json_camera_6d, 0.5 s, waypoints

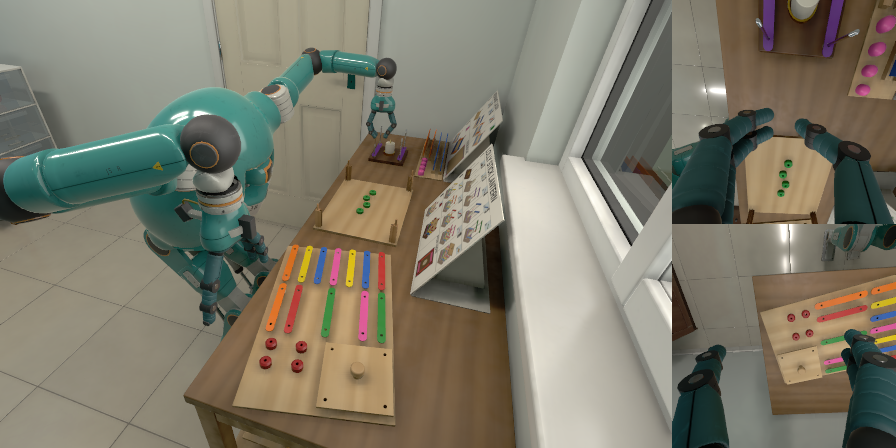R -162 93 587, -3 82 57, 31 -53 78, 126, tips 0 -75 146, 12 74 147, -12 74 147. L 170 -346 1393, -2 82 57, 96 17 -22, 23, tips 0 21 146, 12 -19 147, -12 -19 147. Base. Camera 666, 3 -82 -57
{"right": {"position": [-0.162, 0.093, 0.587], "rotation": [-0.949, -0.200, 0.244, 0.315, -0.535, 0.784], "gripper": 0.126, "thumb": [0.000, -0.075, 0.146], "index": [0.012, 0.074, 0.147], "middle": [-0.012, 0.074, 0.147]}, "left": {"position": [0.170, -0.346, 1.393], "rotation": [0.280, -0.545, 0.791, 0.960, 0.175, -0.219], "gripper": 0.023, "thumb": [0.000, 0.021, 0.146], "index": [0.012, -0.019, 0.147], "middle": [-0.012, -0.019, 0.147]}, "base": [0.000, 0.000, 0.000]}

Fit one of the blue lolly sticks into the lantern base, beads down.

{"right": {"position": [-0.162, 0.093, 0.587], "rotation": [-0.949, -0.200, 0.244, 0.315, -0.535, 0.784], "gripper": 0.126, "thumb": [0.000, -0.075, 0.146], "index": [0.012, 0.074, 0.147], "middle": [-0.012, 0.074, 0.147]}, "left": {"position": [0.143, -0.236, 1.234], "rotation": [0.222, -0.549, 0.806, 0.975, 0.145, -0.170], "gripper": 0.023, "thumb": [0.000, 0.021, 0.146], "index": [0.012, -0.019, 0.146], "middle": [-0.012, -0.019, 0.147]}, "base": [0.000, 0.000, 0.000]}
